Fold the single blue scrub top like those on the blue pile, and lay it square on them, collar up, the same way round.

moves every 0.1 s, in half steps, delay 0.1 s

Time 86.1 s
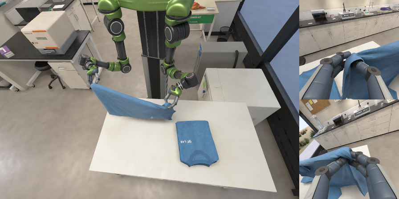C556 R382678405514540409405530499000t500491645i512505647m488504646e422708487 L514695366455542421417512554000t500504645i512496647m488498646e520705471

hold
hold
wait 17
R500506500 L499494498501500502500
R497512497501500502500 L500486494
R495520491501498504500 L499480490499502503500
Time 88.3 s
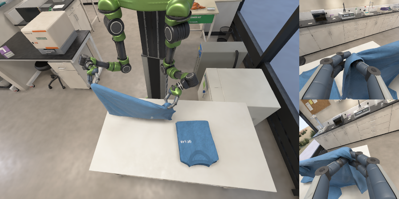C556 R382678405514540409405530499000t500491645i512505647m488504646e423708487 L514695366455542421417512554000t500504645i512496647m488498646e520705471

R493524486 L499478485499504503500
R491528482502498506500 L498480482501504504500
R491532480502498506500 L497482480501504504500
R489536476503498508500 L496490476498506501500
R491538474503498508500 L495500474496506495500
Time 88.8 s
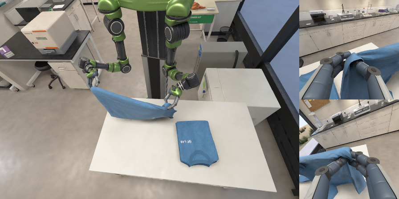C556 R380683401514541410404527498000t500491645i512505647m488504646e422708486 L513691362452541423418509556000t500504645i512496647m488498646e523707465

R489540468503498509500 L496512470492508490500
R487540464505496509500 L497520467492508488500
R488540460505494509500 L496528465491510486500
R489538457507492508500 L497534463491510486500
R490538455505492509500 L496536465491510486500
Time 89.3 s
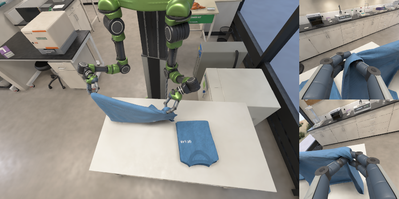C556 R378692394514545412402522496000t500491645i512505647m488504646e419708484 L511693355450541424422517560000t500504645i512496647m488498647e526707459

R492534452505492509500 L497536467491510486500
R493534450505492509500 L498532469491510486500
R492532448507490508500 L498528471491510486500
R494532447507490508500 L499526473491510486500
R494532447507490508500 L500524475491510486500
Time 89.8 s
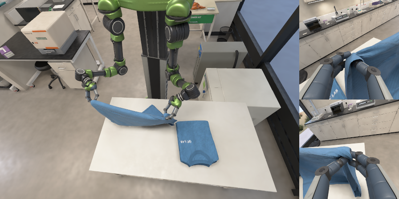C556 R376700383516549415402516491000t500491645i512505647m488504646e413707479 L510701348448541425429528564000t500504645i512496647m488497647e529708454

R494530447505490509500 L500524475492510488500
R494530447505490509500 L500524477490512489500
R494530447505490509500 L500522477490512489500
R494530447505490509500 L499524479489512487500
R493528450505490509500 L499520479492510488500
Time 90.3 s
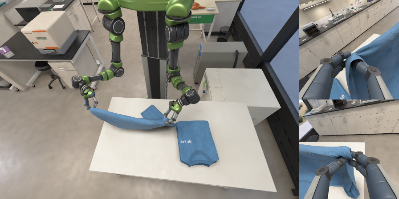C556 R374707372520554418402511484000t500491645i512505646m488504646e406704471 L510706342446540426437539567000t500504645i512496647m488497647e530708449

R494526453505490509500 L500518483492508488500
R495522457505490509500 L501516485492508490500
R497520461503492509500 L502514487492508490500
R497516467503492508500 L500512489493508492500
R498514471502494506500 L501510491495506493500
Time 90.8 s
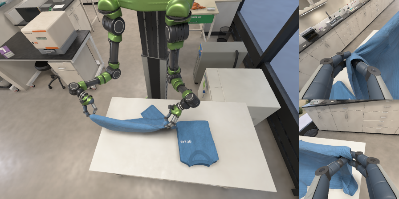C556 R373713361522559422403506477000t500491645i512505646m488504646e401701462 L510710338444540428445548569000t500504645i512496647m488497647e531708446

R500512475502494506500 L502510495496504495500
R499510479 L501508496496504495500
R500506487501498504500
hold
hold
